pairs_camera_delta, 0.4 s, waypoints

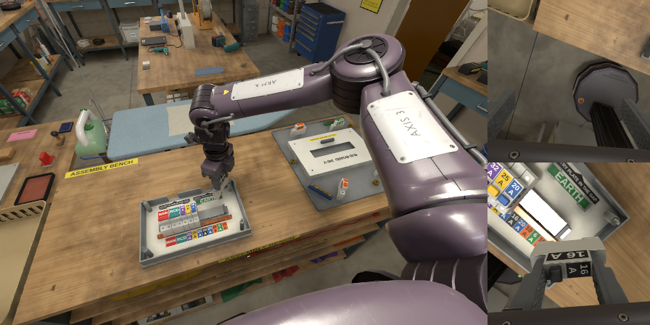R -72 55 668, 0 65 76, 39 -70 60, 44. L -513 197 320, 0 66 75, 84 -41 36, 110. Base. Head -21 49. Camera 1592, 0 -66 -75

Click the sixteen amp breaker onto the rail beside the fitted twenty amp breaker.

R: position x=-70 y=+42 z=+3 rotation rx=-0.3 ry=-23.4 rz=-26.6 grip=-10 | base forward=+0 left=+0 turn_left=+0.0
